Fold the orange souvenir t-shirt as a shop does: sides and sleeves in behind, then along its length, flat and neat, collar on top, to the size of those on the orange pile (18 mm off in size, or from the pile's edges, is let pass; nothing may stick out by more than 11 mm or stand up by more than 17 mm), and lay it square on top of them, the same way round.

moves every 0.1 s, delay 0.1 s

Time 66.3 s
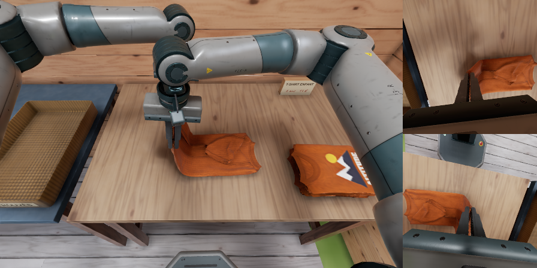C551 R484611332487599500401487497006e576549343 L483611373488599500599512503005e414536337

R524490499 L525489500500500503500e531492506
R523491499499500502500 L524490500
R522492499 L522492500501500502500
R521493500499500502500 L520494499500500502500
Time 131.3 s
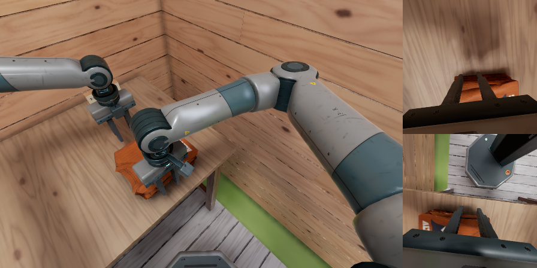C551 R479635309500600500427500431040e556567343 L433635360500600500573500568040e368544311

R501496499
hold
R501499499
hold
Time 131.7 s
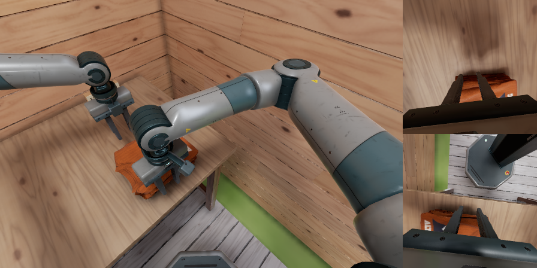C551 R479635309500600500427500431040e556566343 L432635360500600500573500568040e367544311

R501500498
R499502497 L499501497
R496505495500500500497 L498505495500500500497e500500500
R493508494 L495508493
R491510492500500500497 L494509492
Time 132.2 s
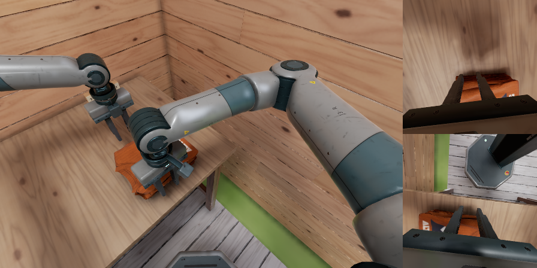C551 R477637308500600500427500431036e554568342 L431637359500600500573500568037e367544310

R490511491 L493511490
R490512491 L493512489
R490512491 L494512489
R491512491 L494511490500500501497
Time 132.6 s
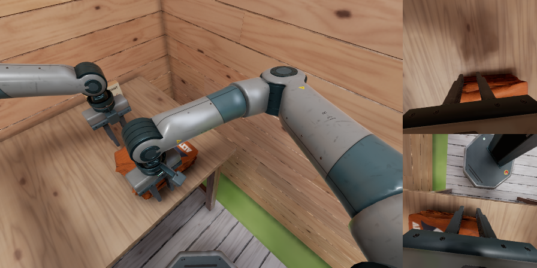C551 R473641305500600500427500431036e550571341 L429641356500600500573500568037e364546308

R493510492501500501497 L495509492
R494507494 L496507493
R495504498 L500504493
R495501501500500500500 L504502492
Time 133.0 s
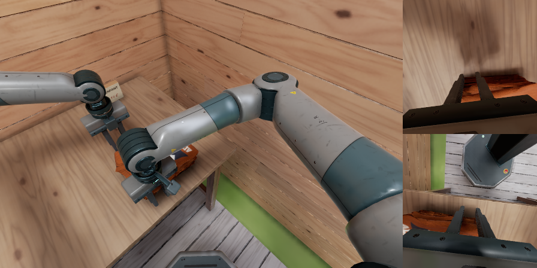C551 R471644304500600500427500431033e547574340 L427644353500600500573501569034e363548306

R495499504 L506499492
R495497505 L507498493
R495496505 L507496493
R495496505 L507495493
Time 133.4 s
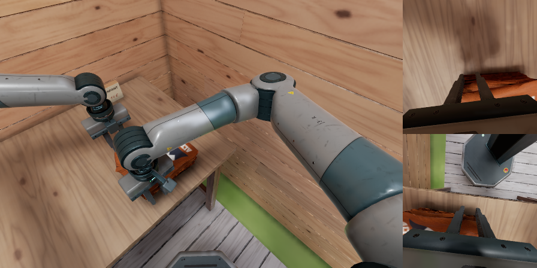C551 R468644305500600500427500431033e545573340 L429644351500600500573501569034e363548307

R495497505 L507495492
R495498505 L507497492
R495498505 L508498492
R495499506 L509500492
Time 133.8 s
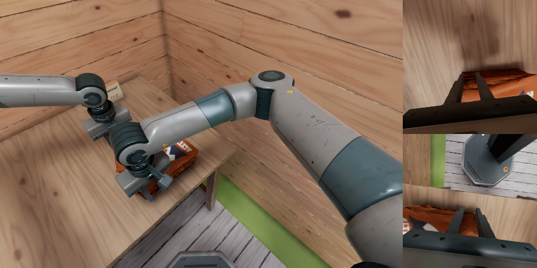C551 R466643307500600500427500431033e544572340 L431643349499600500573501569034e363547307

R495500506 L508500492
R495500506 L507500493
R497500504 L505500494
R500499501 L502500497
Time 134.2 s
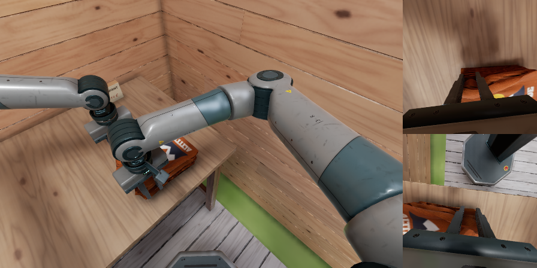C551 R464643310500600500427500431033e543572340 L433643347499600500573500569034e364548308

R506498494 L496498504
R513498489 L492497511
R522499490 L492498520
R531500496 L497500526501500500500e507499508
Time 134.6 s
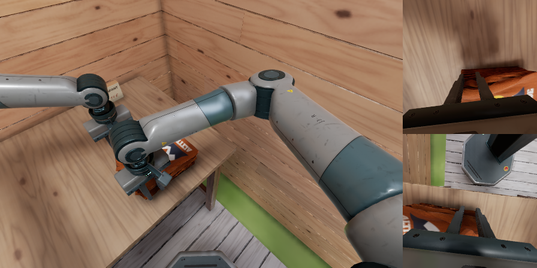C551 R468643307500600500427500431033e546572341 L431643350500600499573501569034e364548307

R538502510 L508502530e516500517
R542503523 L518503530e524501523
R539504530 L525503526
R532502531 L526501521
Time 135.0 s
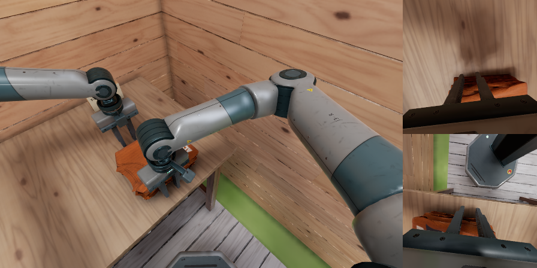C551 R482644314499600500427500431033e562571342 L436644361500600500573500568034e371547314

R518499523 L520499510
R505499512 L512499500
R497498506 L506498494
R495497504 L505496494
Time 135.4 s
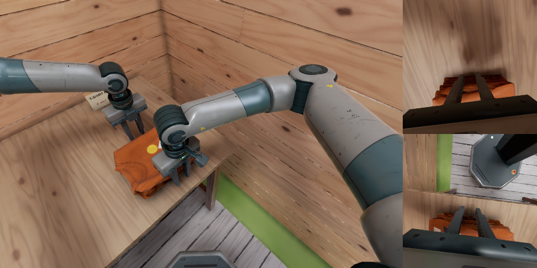C551 R486643320500600500427500431033e567570342 L441643363500600500573500568034e375547318

R496496505 L505496494
R497496504 L506496494
R496497505 L507497493
R496498504 L506498494
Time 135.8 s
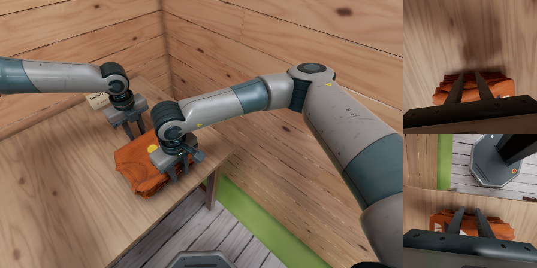C551 R484642322500600500427500432033e566569342 L443642361500600500573500568034e375547318

R495499504 L506499493
R495499504 L506499493
R495499505 L507500492
R496500505 L506500494
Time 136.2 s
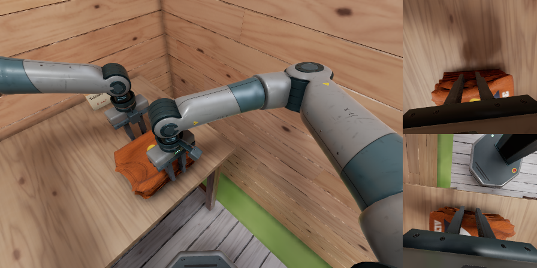C551 R482642324500600500427500431033e564568343 L444642359500600501573500568034e375547318

L504500496
hold
R505499496 L497498503
R510497490 L492497508
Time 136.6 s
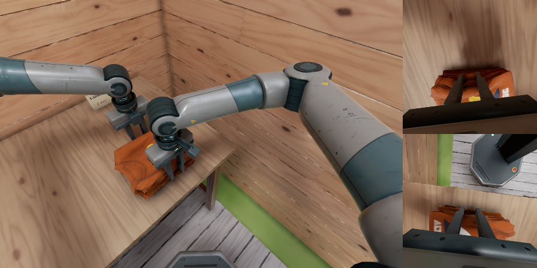C551 R482642324500600500427500431033e564568343 L445642359500600500573500568034e376547318

R514495486 L488495513
R514493484500500500496 L488493513500500500495
R510489488 L491489510
R506486492500500500497 L496485506500500500496
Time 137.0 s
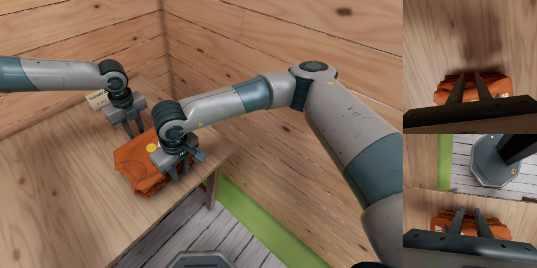C551 R486640320500600500427500431029e567567342 L441640363500600500573500568029e374546317

R502482496 L499480503e502488501
R501479496500500500496 L500477501500500500496
R500475497 L501474500
R499473497 L502473499
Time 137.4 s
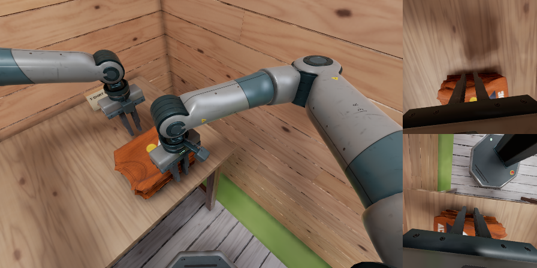C551 R486634319500600501427500431022e567563343 L440634364500600500573500568022e374542317

R498471498 L503471498
R496470499 L503471496
R495471501 L505470495
R494472502 L506472494
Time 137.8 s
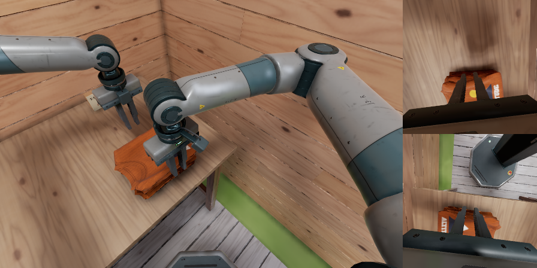C551 R485623319500600500427500431022e565556344 L441623364500600500573500568022e373537315

R493474503 L507474493e503485500
R493476504 L507476493
R493480504 L507479492
R494483503 L507483493
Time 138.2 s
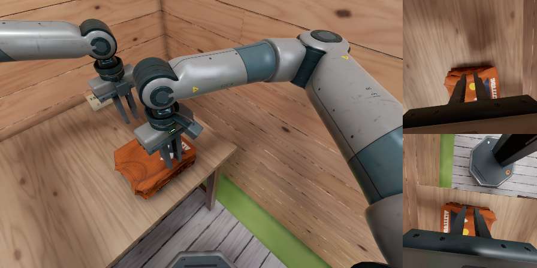C551 R482615320500600500427500431022e563551344 L443615361500600500573500568022e374532315

R497489502 L505489495
R499495500500500500500
hold
R501499499
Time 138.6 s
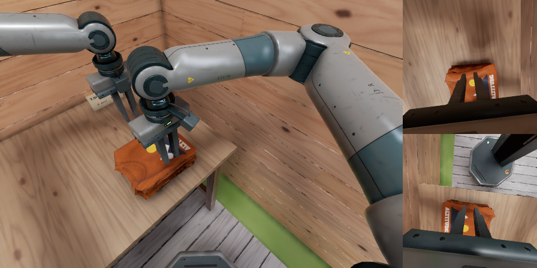C551 R481612321500600500427500431022e562549344 L444612360500600500573500568022e374531315

hold
R502500501 L502500500
R506504509 L510504504
R512509519500500500497 L519508510500500500497
R517514528 L528513515
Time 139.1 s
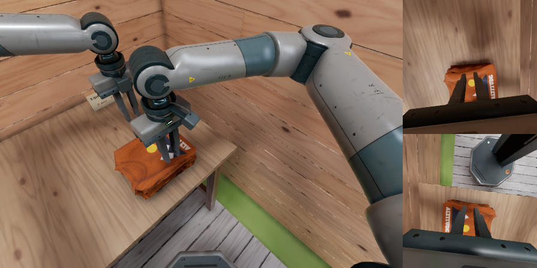C551 R482614324500600500427500431019e565550344 L447614362500600500573500569019e377532317

R520517533 L532516518
R519519533 L534519518
R518521532500500500495 L533520518501500500496e533511523
R517522530 L529522516e532513521
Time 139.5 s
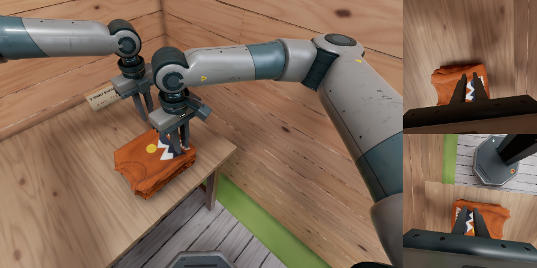C551 R489621336500600499427500431014e573555343 L458621369500600499573501568015e387536325

R515523526 L525523514e527514517
R511524519 L519525509e521516513
R507525511 L513525506
R504525506 L507525503
